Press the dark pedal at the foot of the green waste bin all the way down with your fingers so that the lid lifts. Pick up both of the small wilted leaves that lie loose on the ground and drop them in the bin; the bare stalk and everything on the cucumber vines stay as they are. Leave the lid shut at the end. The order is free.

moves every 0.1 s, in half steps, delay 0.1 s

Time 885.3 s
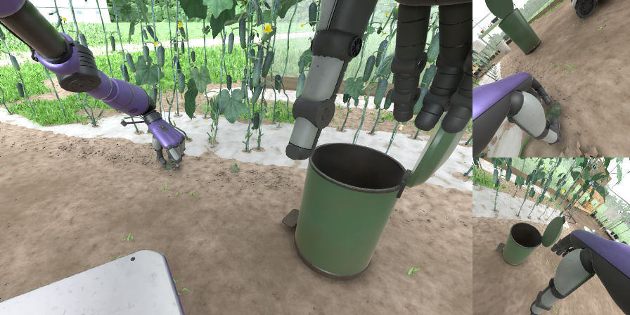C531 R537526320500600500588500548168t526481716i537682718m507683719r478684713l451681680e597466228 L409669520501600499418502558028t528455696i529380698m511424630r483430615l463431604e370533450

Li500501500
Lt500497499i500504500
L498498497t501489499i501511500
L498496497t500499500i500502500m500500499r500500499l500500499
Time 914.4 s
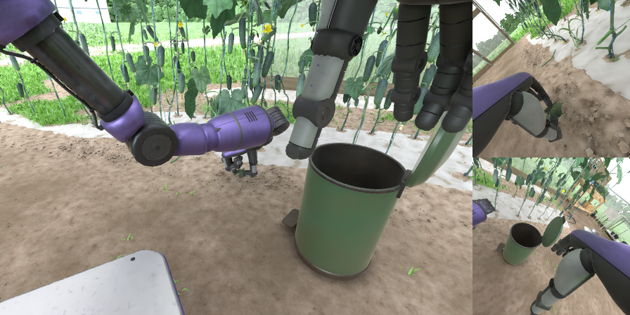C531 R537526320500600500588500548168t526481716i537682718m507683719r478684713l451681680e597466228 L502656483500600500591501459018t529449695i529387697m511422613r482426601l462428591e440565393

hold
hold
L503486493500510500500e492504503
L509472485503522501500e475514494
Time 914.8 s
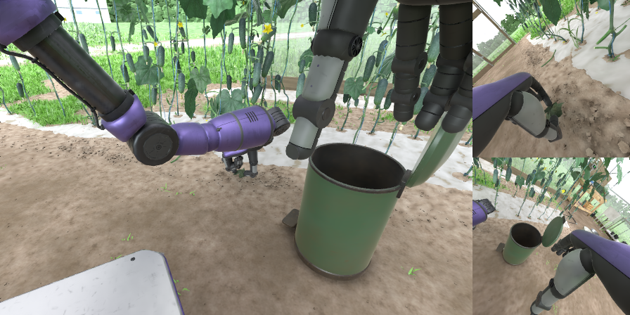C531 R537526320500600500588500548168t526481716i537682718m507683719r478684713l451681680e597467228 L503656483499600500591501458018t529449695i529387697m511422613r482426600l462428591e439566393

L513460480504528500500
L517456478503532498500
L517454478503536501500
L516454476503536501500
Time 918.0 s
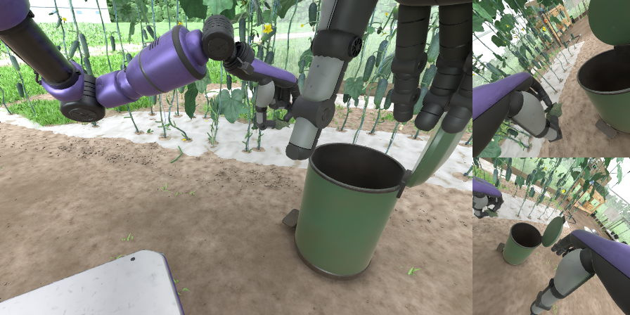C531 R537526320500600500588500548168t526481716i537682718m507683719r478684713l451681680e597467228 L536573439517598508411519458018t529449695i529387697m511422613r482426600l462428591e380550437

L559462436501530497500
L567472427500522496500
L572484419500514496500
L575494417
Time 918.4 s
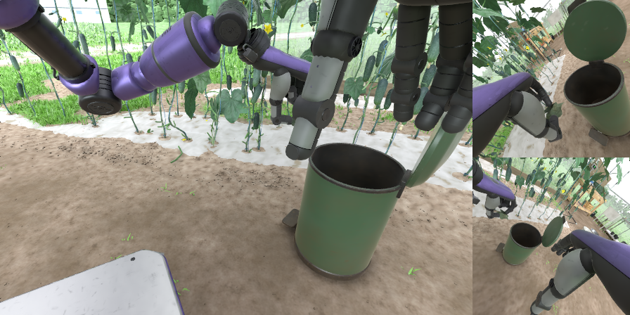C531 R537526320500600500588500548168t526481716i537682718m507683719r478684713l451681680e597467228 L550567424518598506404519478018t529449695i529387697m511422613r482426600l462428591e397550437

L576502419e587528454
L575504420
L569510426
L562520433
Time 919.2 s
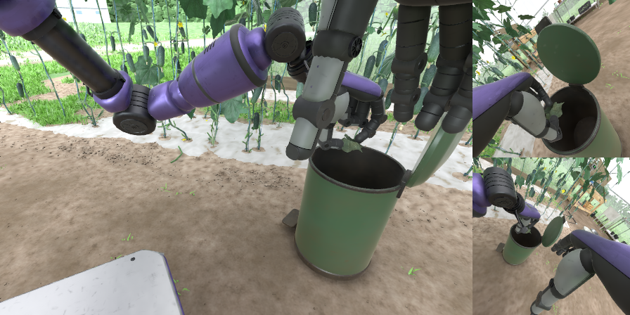C531 R537526320500600500588500548168t526481716i537682718m507683719r478684713l451681680e597466228 L576573396519598505404519479018t529449695i529387697m511422613r482426600l462428591e424558420

L500498500
hold
hold
hold
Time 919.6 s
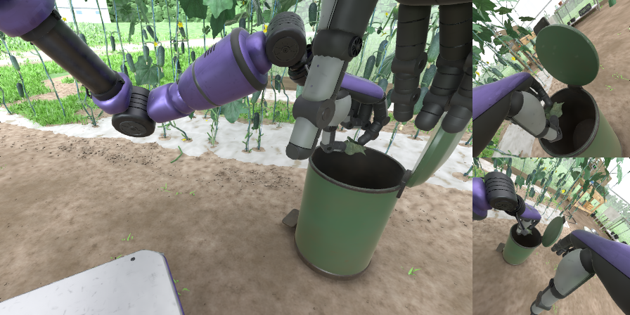C531 R537526320500600500588500548168t526481716i537682718m507683719r478684713l451681680e597466228 L576574396520598505404521479018t529449695i529387697m511422613r482426600l462428591e423558420

hold
L500496500
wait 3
Lt500498500i500502500
Lt499500500i500501500l500500501
Lt500502500i500498500l500500501
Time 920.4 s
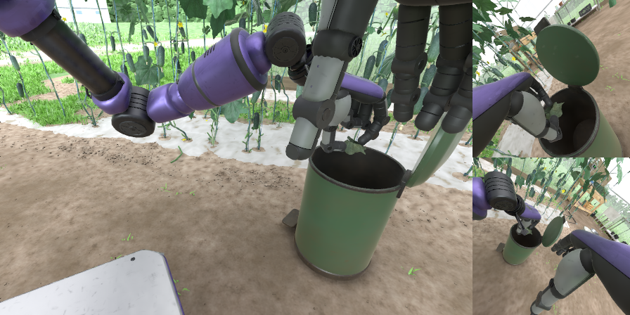C531 R537526320500600500588500548168t526481716i537682718m507683719r478684713l451681680e597466228 L576573396520598505404521479018t529449695i529387698m511422613r482426601l462428591e423558420

Lt500503500i500497500l501500500
Lt500504500i500495500l501500500
Lt499506505i497490511m500501506r500503504l501502504
Lt498507513i498494513m500501510r501504506l501502507
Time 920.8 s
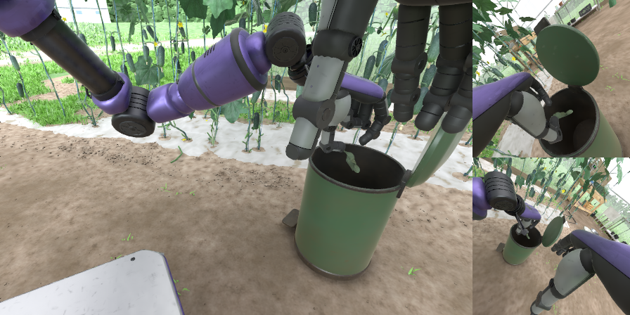C531 R537526320500600500588500548168t526481716i537682718m507683719r478684713l451681680e597466228 L576573396520598505404521479027t528454697i528379702m511423614r482427602l462429593e423558420

Lt496513516i499498509m500501512r500501504l500500506
Lt498508510i499496505m500500509r500501503l500499505
Lt498500504m500500506r500500503l501500503
Lt500500499i499497502r500500504l501500503
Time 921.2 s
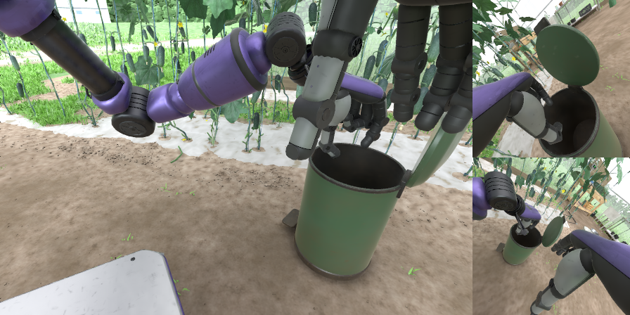C531 R537526320500600500588500548168t526481716i537682718m507683719r478684713l451681680e597466228 L576573396520598505404521479039t525464713i526373713m511424628r483429608l462429600e423558420

Lt501501499m500500502r500500504l501501502
Lt501503500r500500504l501501502
Lt501500500r500500504
Lr500500504l501501501
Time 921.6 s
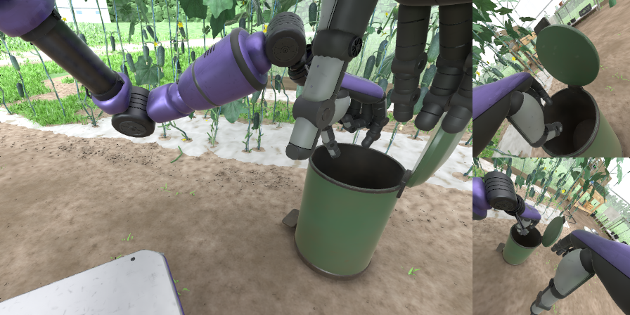C531 R537526320500600500588500548168t526481716i537682718m507683719r478684713l451681680e597466228 L576573396520598505404521479041t526465713i526372714m511424630r483429613l462430603e423558420

Ll501501501
hold
hold
L498472497500510504500t501507505i501493506
L498444494500520507500
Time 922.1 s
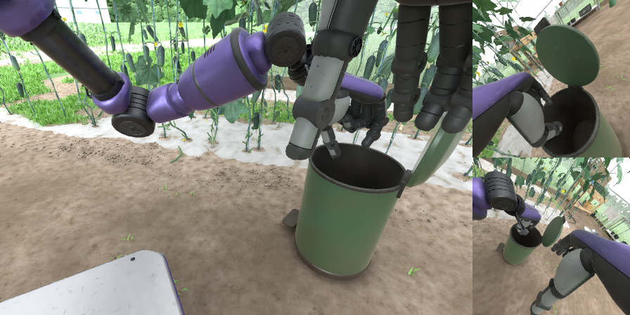C531 R537526320500600500588500548168t526481716i537682718m507683719r478684713l451681680e597467228 L576573396520598504404520480041t527464713i526371714m511424630r483430616l463431604e424557422

L500420496501526509500t500505503i500496503
L500414496500530512500
L498410494499532513500
L500406493499532513500t499501500
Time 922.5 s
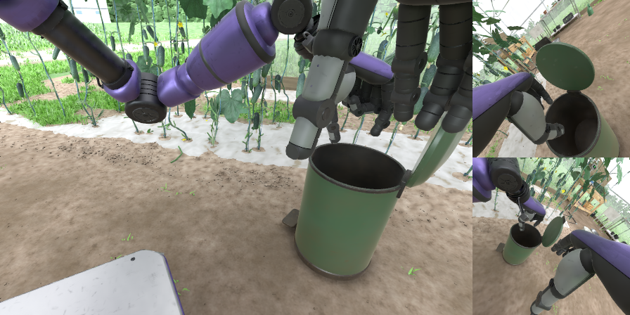C531 R537526320500600500588500548168t526481716i537682718m507683719r478684713l451681680e597466228 L575557394514599502401514501050t527471717i526365719m511424630r483430616l463431604e434545431

L500404493500532512500
L501402490500532512500
L502398489498528511500
L505396490498524508500
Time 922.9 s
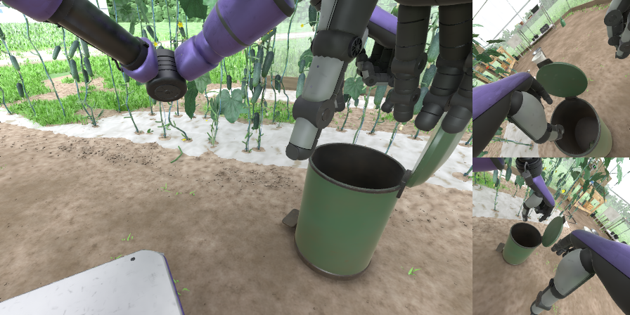C531 R537526320500600500588500548168t526481716i537682718m507683719r478684713l451681680e597466228 L575537392505600501403504525051t526472717i526365719m511424630r483430616l463431604e449529437

L507394489500518507500
L510396486499510506500
L519398481499504503500
L526406474
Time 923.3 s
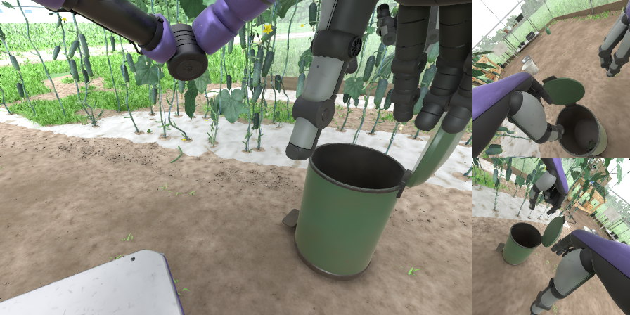C531 R537526320500600500588500548168t526481716i537682718m507683719r478684713l451681680e597466228 L577515390499600500407499537051t526472717i526365719m511424630r483430616l463431604e464514437

L543424459
L557446448501500497500
L566472439
L570490435e552478455
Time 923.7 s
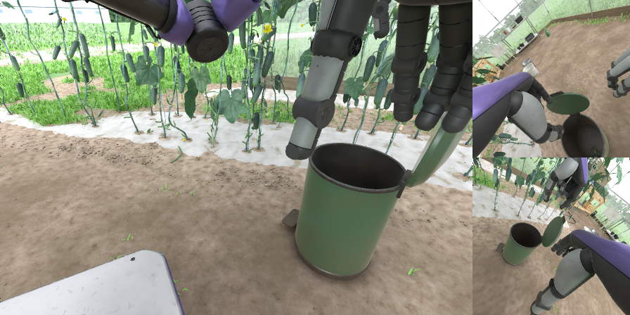C531 R537526320500600500588500548168t526481716i537682718m507683719r478684713l451681680e597466228 L587500380498600500407498537051t526472717i526365719m511424630r483430616l463431604e479502429

L570512435e533476474
L562532442e514478496
L539562464e488508510
L511586488e465552515
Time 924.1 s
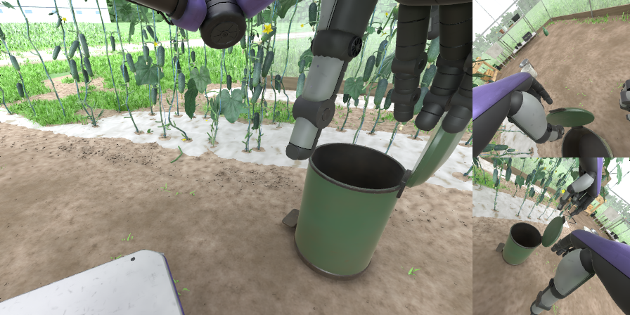C531 R537526320500600500588500548168t526481716i537682718m507683719r478684713l451681680e597466228 L601503368496600502407496538051t526472717i526365719m511424630r483429616l463431604e485494426

L484584515
L463566531
L442532551
L429510564
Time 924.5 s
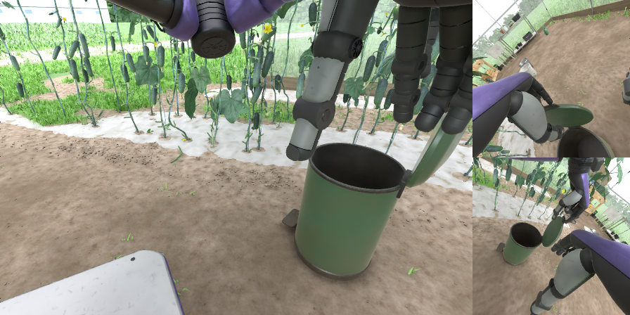C531 R537526320500600500588500548168t526481716i537682718m507683719r478684713l451681680e597466227 L598521371500600501407500537052t526472717i526364719m511424630r483429616l463431604e473506433

L423504570
L424504567
L431488563
L438466556
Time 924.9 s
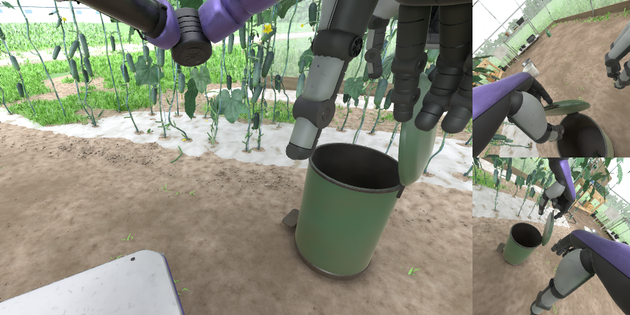C531 R537526320500600500588500548168t526481716i537682718m507683719r478684713l451681680e597467227 L582521385503600500407503537051t526472717i526365719m511424630r483429616l463431604e456510445

L453440542
L468426528
L478430518
L484448512
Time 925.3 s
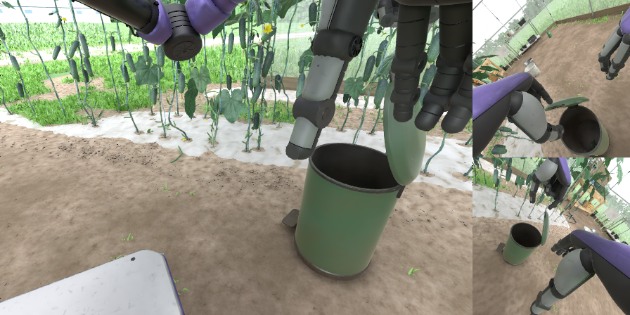C531 R537526320500600500588500548168t526481716i537682718m507683719r478684713l451681680e597466227 L572508394502600500407502537051t526472717i526365719m511424630r483429616l463431604e454503450

L491472508
hold
hold
hold
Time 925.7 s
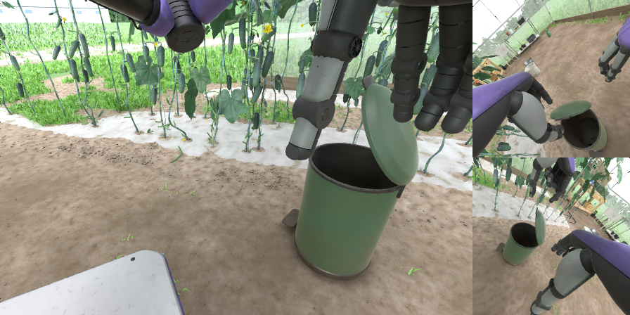C531 R537526320500600500588500548168t526481716i537682718m507683719r478684713l451681680e597466228 L571503395501600500407500537051t526472717i526365719m511424630r483429616l463431604e455501450

hold
hold
L499498498
hold
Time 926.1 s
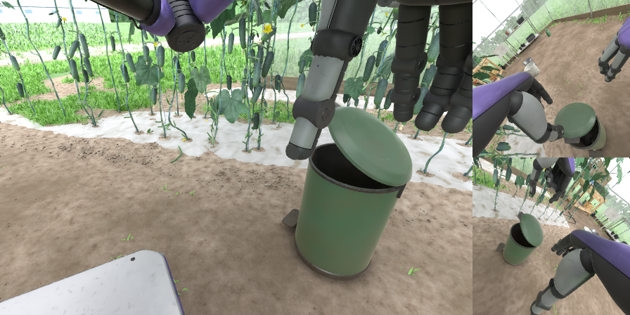C531 R537526320500600500588500548168t526481716i537682718m507683719r478684713l451681680e597466228 L571503395500600500407500537051t526472717i526365719m511424630r483429616l463431604e455501450

hold
hold
hold
hold
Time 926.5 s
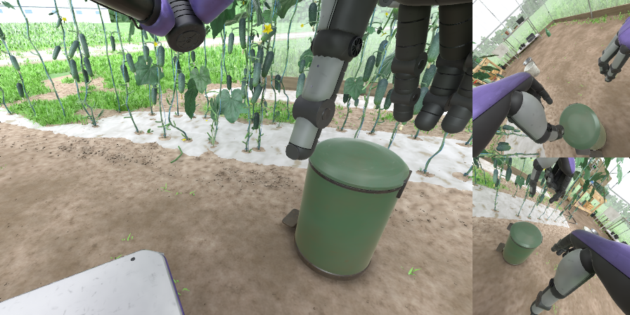C531 R537526320500600500588500548168t526481716i537682718m507683719r478684713l451681680e597466228 L571503395500600500407500537051t526472717i526365719m511424630r483429616l463431604e455501450

hold
hold
hold
hold
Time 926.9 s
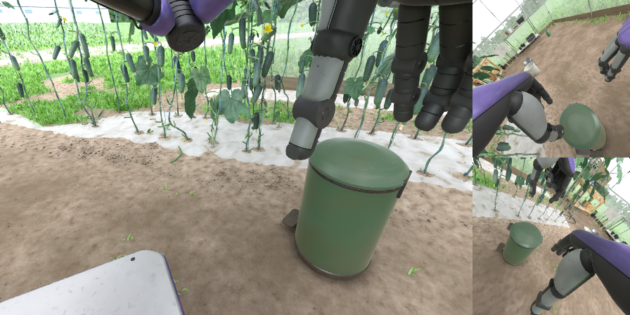C531 R537526320500600500588500548168t526481716i537682718m507683719r478684713l451681680e597466228 L571503395500600500407500537051t526472717i526365719m511424630r483429616l463431604e455501450

hold
hold
hold
hold
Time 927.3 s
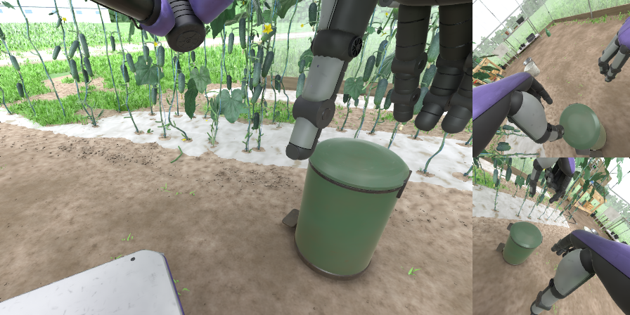C531 R537526320500600500588500548168t526481716i537682718m507683719r478684713l451681680e597466228 L571503395500600500407500537051t526472717i526365719m511424630r483429616l463431604e455501450

done
